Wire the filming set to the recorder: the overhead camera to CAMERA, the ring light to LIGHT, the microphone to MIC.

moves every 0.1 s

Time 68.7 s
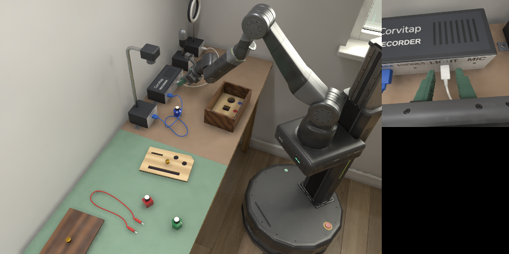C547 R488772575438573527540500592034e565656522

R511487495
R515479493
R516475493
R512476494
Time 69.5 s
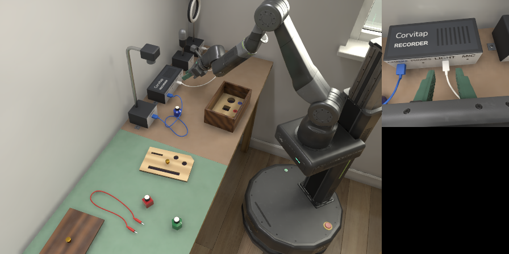C547 R494760573438573527540500592034e574646519

B501501500
B505505500
B514513500
B524523500
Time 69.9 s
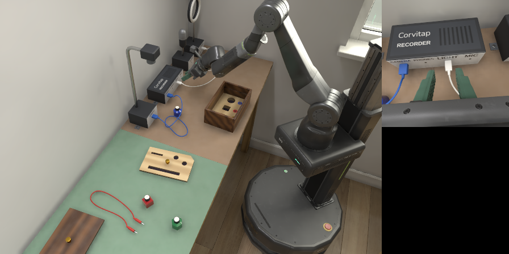C547 R493760570437573527540500592034e573645516

R499499497 B533531500
B539537500
B543541500
B545543501
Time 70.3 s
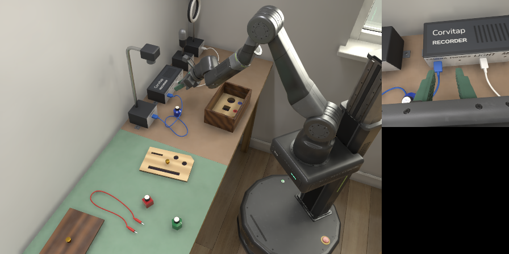C547 R484759549437573527540500592034e564645495

B545543501
B542540500
B536534500
B528527500
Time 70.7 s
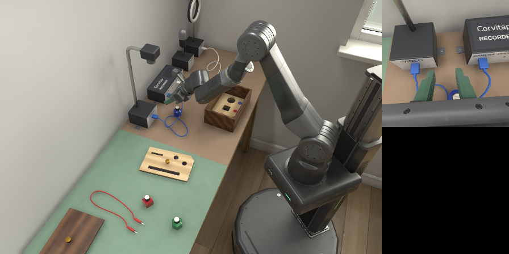C547 R474760526438573527539500592034e554646473

B519519500
B510509500
hold
hold
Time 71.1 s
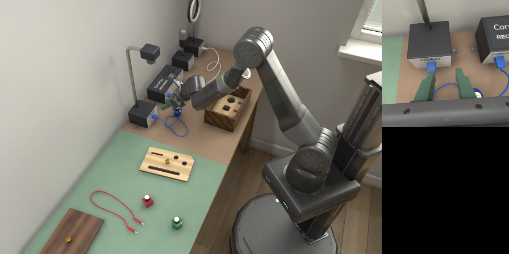C547 R471759519438573527540500592034e551646466

hold
hold
hold
hold
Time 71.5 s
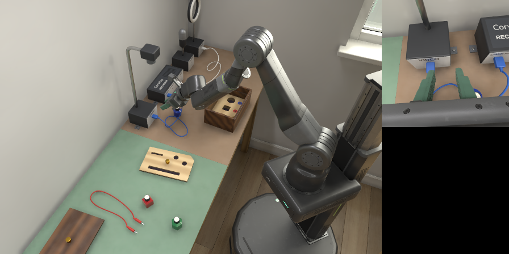C547 R471760520438573527539500592034e551646466

R500499494
R498499487
R496499479500497500500
R495500474500494500500
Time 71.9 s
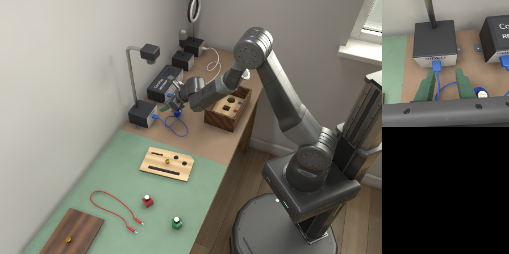C547 R470759515437573526538500593034e550645463

R495500470500491499500
R494500467500487499500
R493500465500483499500
R494501464499481499500
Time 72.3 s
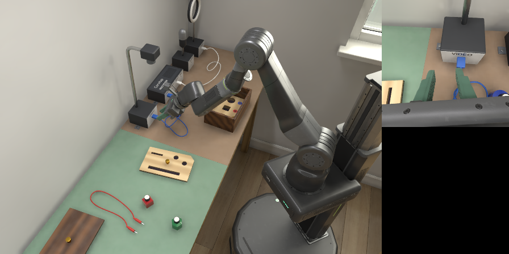C547 R467760501435574515521499598034e551644461

R494500462499479499500
R494500459499476499500
R494500457499474499500
R494500457500472498500
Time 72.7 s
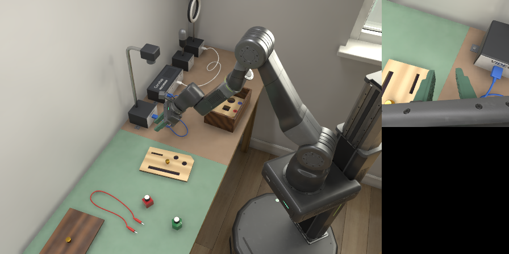C547 R464760485435576492487499599034e551644463

R495500458500471498500
R496501459500471498500
R497500461500471499500
R497500462500471499500
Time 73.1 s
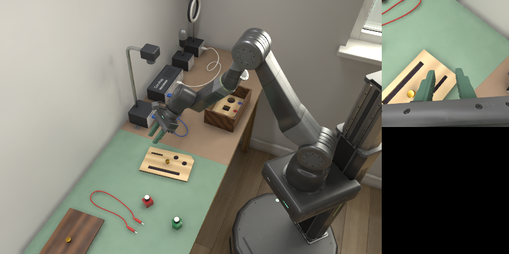C547 R462760467446578468448499585034e549646464

R497500463500471498500
R497500463500471498500
R498499464501471499500
R498500465501471499500
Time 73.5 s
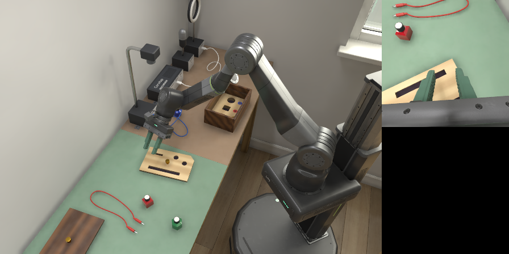C547 R460761452466579450417500556034e543651463

R498499466501471499500
R498500466501471500500
R498499466501472500500
R498500466501472500500
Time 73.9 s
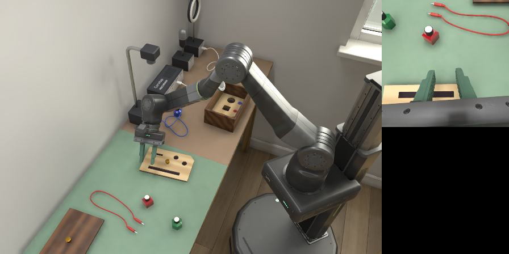C547 R459761437490581442401500517034e536657459

R498500467502472500500
R498499467502472500500
R498499466502472500500
R497500465501472500500
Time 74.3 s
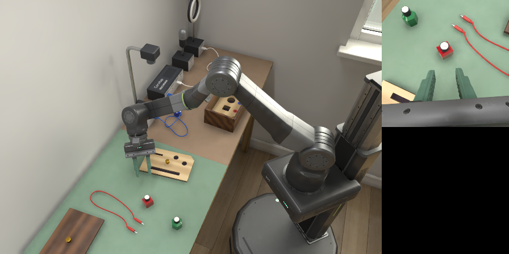C547 R458761423514583445403500475034e527664451

R496500464501472500500
R496500463501472501500
R496499460501472501500
R495500457501472501500
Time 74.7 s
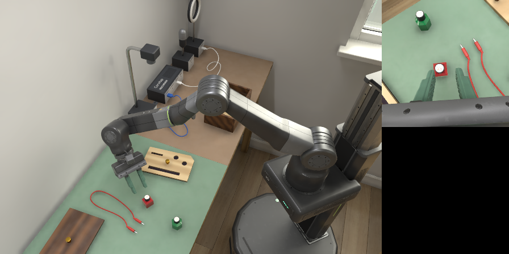C547 R455761407534584457422500437034e519675439

R493504456501474501500
R493508458501478501500
R496513471501486501500
R499515486
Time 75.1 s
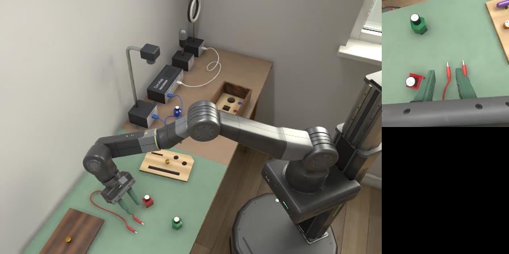C547 R452765390545585472446501416034e512688426

R501510496
R501503499
hold
R501499500
hold
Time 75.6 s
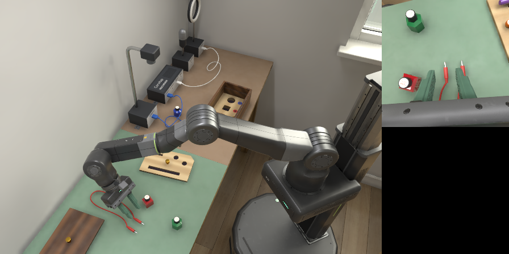C547 R452768389545585472446500416034e512690425

hold
hold
R502499500
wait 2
R501499500
hold
R501499500500499500490
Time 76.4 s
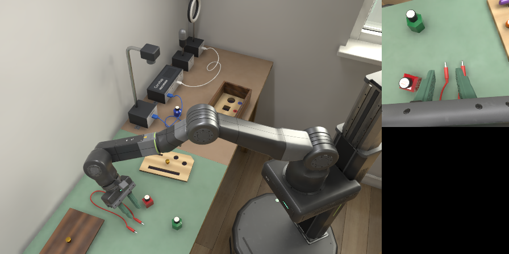C547 R452768390545585472446500416034e512690425

hold
hold
hold
R502503499
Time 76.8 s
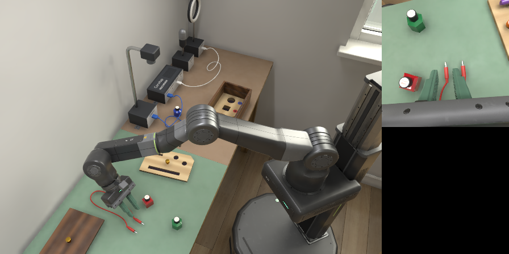C547 R452768390545585472447500415024e512690425

R504509498
R505516497
R504521497
R504520498
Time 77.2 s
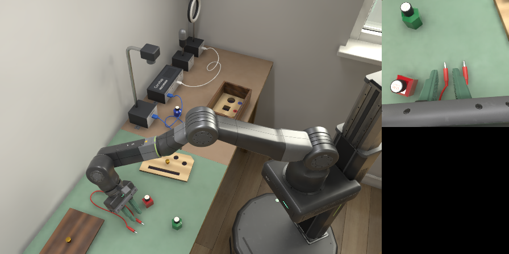C547 R454775389545585472447500415024e511692425

R503516499
R501511500
R500509500500500501500
R501508500
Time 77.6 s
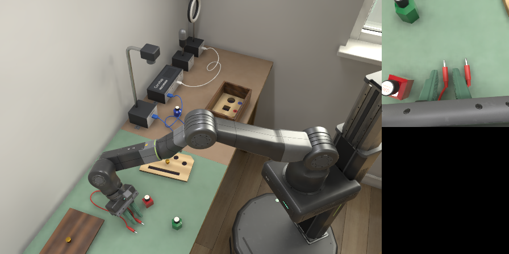C547 R454781389545585472447500415024e510695425

R502506500
R501504500
hold
hold
R501500499500500500476
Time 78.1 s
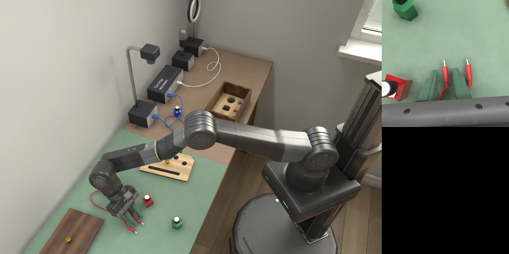C547 R454782389545585472447500415024e510696425

hold
hold
hold
hold
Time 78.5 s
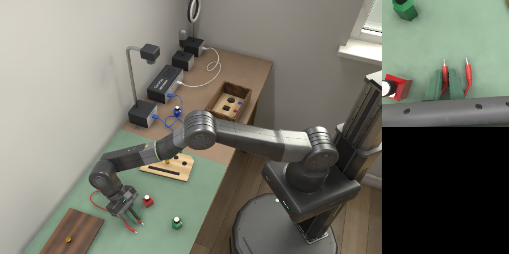C547 R454782389545585472447500415008e510696425

hold
hold
hold
R502489500
R502477499500500501500
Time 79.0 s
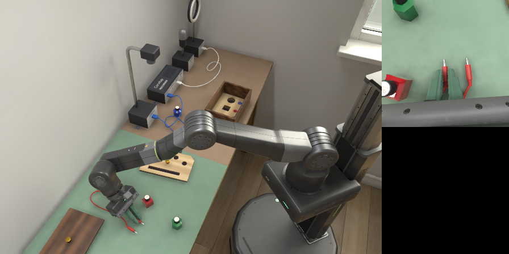C547 R454781389545585472447500415008e510695425

R503461499500501503500
R505452498500503504500
R505445498499504505500
R505444498499504506500
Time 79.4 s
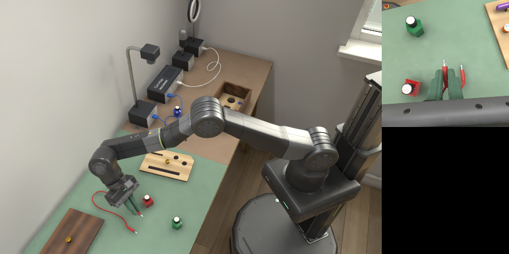C547 R455762388539587470444496417008e516679425

R506444498499504506500
R507444497499505507500
R506444497499505508500
R506443497499505509500
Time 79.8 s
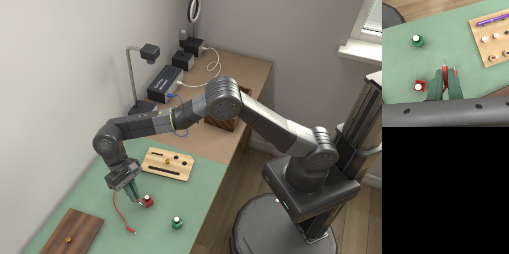C547 R457738387527590466439489421008e528660426

R506444497499505509500
R506444497498506509500
R505444497498506510500
R505444498497506511500
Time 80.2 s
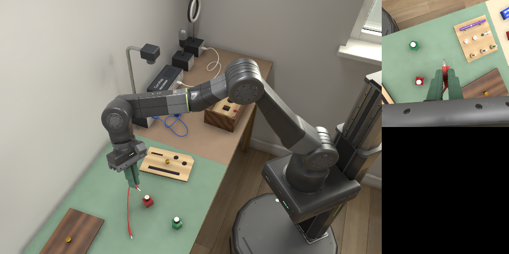C547 R459714386511592462435478427008e541646427

R505444498497506511500
R505443497497506511500
R505443497497507512500
R505443497496507513500
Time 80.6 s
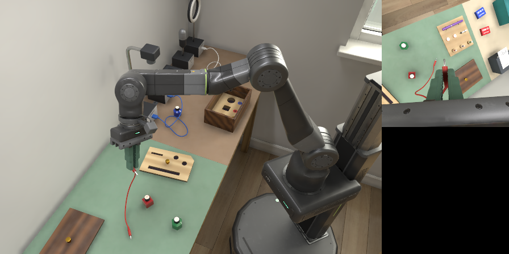C547 R461690385492590458433464435008e555635428

R505443497496506513500
R505443498495506512500
R506443499495507512500
R508442503495508512500
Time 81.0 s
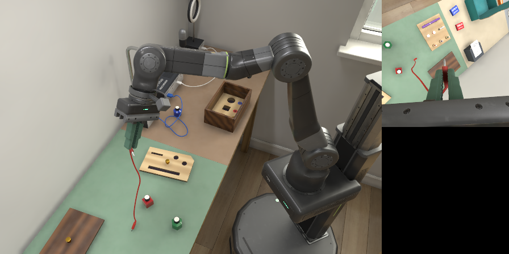C547 R462666384472584454435448445008e569628429

R511445510494509511500
R514450520494510510500
R518459531494512508500
R521469540494515505500
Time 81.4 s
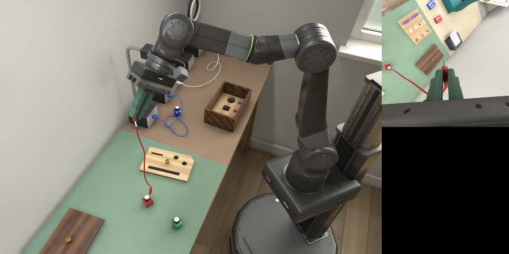C547 R468645393453574453437434460008e584622431

R523482547494517503500
R523492550494518501500
R523499552494519499500
R522502552494519499500
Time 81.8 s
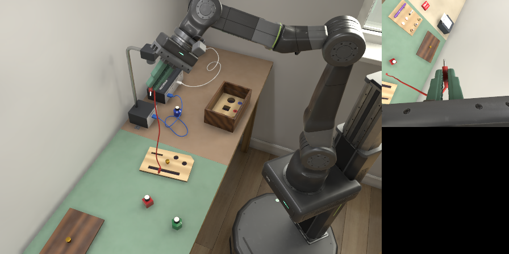C547 R477640414440569460430430484008e602618433

R522504552494519500500
R522505553493520500500
R521506553493521500500
R519508554494521500500
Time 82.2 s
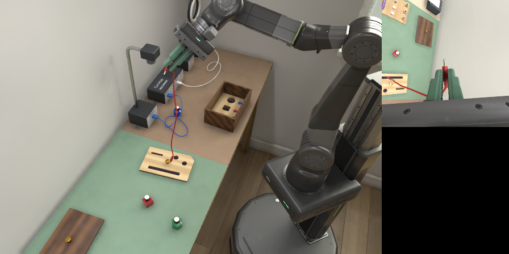C547 R486642437429565472430430512008e614618430

R518511554493521500500
R516514554493521500500
R515517554493520499500
R513519553492520499500
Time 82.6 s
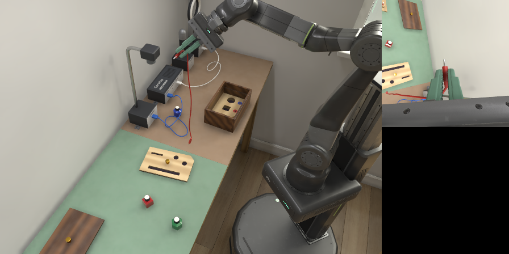C547 R493647460423563487438433540008e619618426

R511522553492520499500
R509524552492519499500
R508527551491518499500
R506529550491517499500
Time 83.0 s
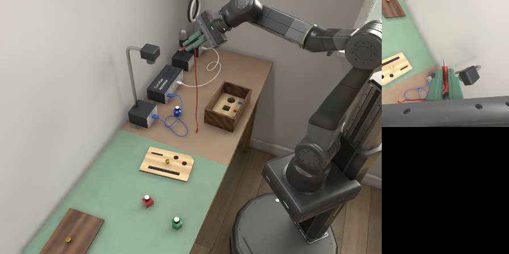C547 R498657483422563500452440564008e616618428

R505530549491516499500
R505530549491516499500
R505531549491516499500
R505531548491515499500
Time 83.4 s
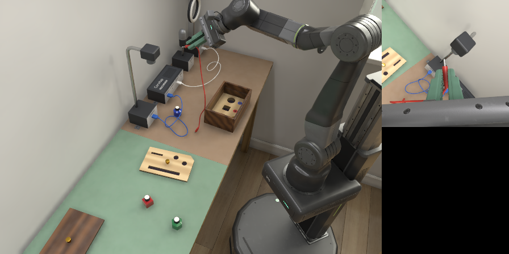C547 R500670504424564509469451581008e609618436

R505533546491514499500
R505535545491514499500
R504537543492514499500
R504538541492513499500
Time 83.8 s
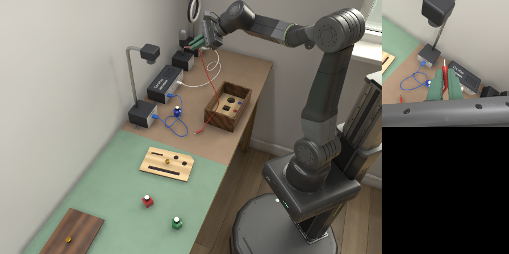C547 R502685524428567516486463592008e602620449

R504540538492512499500
R503542536492512499500
R502544534492511499500
R502545532492510498500
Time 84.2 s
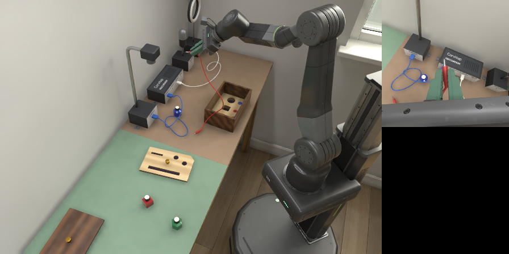C547 R503703540432570519502476597008e594625464

R502546530492510498500
R501547529492510499500
R502547529493509499500
R502547529494509498500
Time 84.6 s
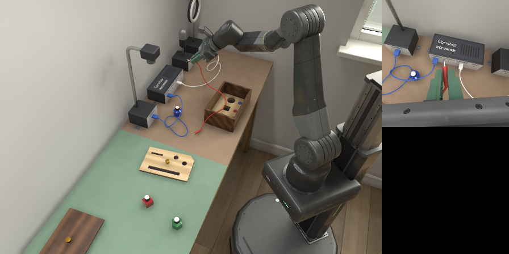C547 R504724554436574519515487598008e587633479

R501547529494509499500
R500547529495509499500
R501547529495508499500
R501546529496508499500
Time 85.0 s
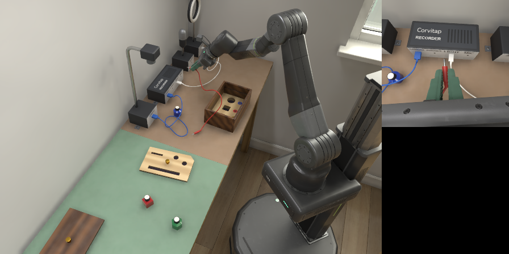C547 R504745567440577521527496596008e581645494

R500547529497508499500
R498546528498507500500
R496543527498506500500
R493539524499505500500
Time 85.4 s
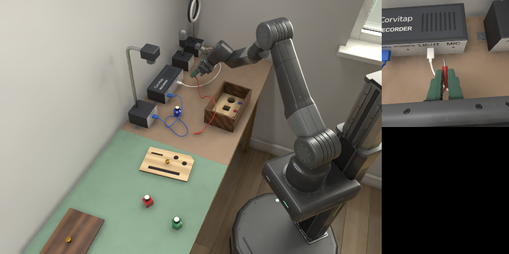C547 R503765580443579523537500593008e576661508

R491528517
R489516510
R493506504
hold
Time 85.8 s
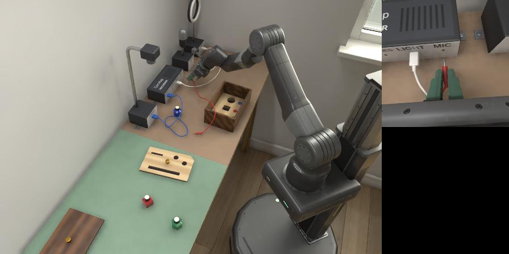C547 R499774585444579524539500592008e572670513

hold
hold
hold
hold
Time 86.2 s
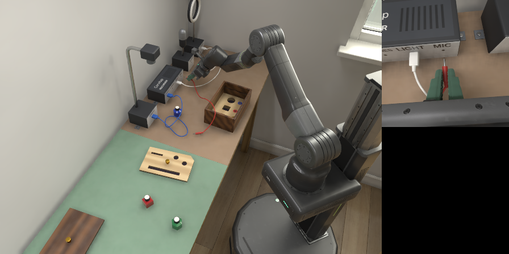C547 R499774585443579524539500592008e572670513

hold
R499499498
hold
hold
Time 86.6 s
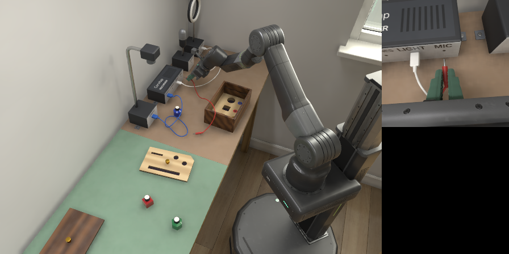C547 R499774585443579524539500592008e572670512

hold
R498498500499500499500
R495498501498500496500
R493498502497500494500
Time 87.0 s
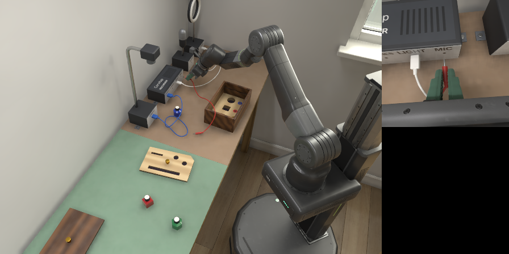C547 R497773585446581523539500592008e572670513

R494498502497500494500
R495498502498500495500
R494498503
R493499503
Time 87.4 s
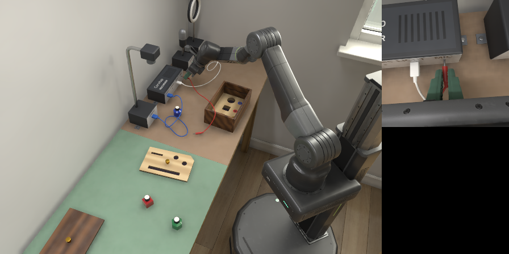C547 R495773587451585521539500592008e570673514

R493499502
R492499502
R491499503
R490499503
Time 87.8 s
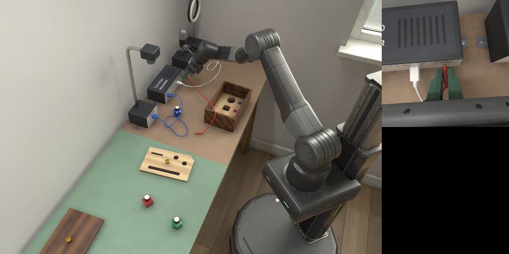C547 R493773588452586520539501592008e569675514

R489499504
R490499503
R493499502
R495499501
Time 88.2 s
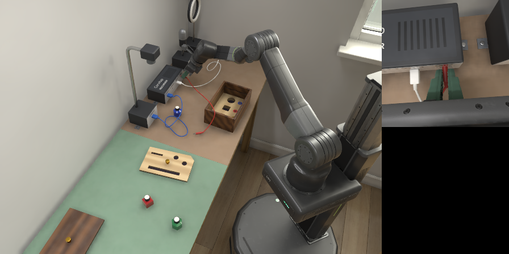C547 R492773588453586520539501592008e569676515

R498499500
R500499499
R500499499
hold
